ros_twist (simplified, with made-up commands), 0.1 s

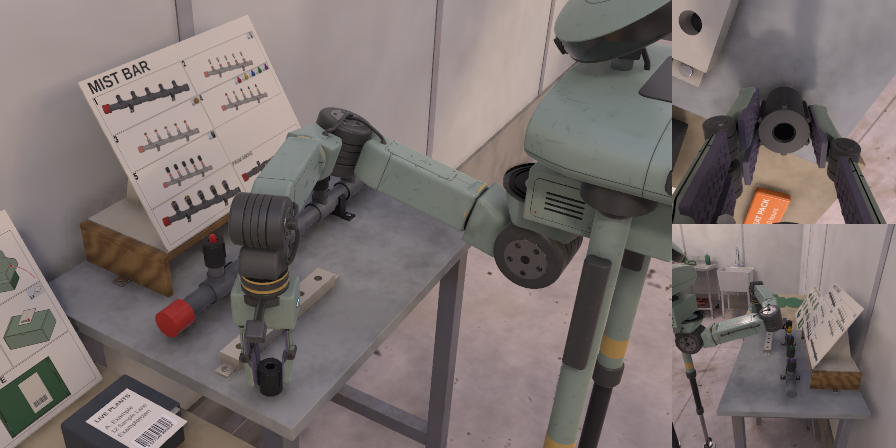R 466 376 41, 0 0 -100, -89 -46 0, 35. Base. Camera -69 1019 798, 47 -71 -53, -83 -55 0

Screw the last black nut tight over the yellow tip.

twist: {linear: {x: 0.097, y: -0.118, z: 0.120}, angular: {x: -0.01, y: -0.01, z: 0.86}}
gripper: {position: 0.027}
cmd_vel: {linear: {x: 0.000, y: 0.000}, angular: {z: 0.00}}
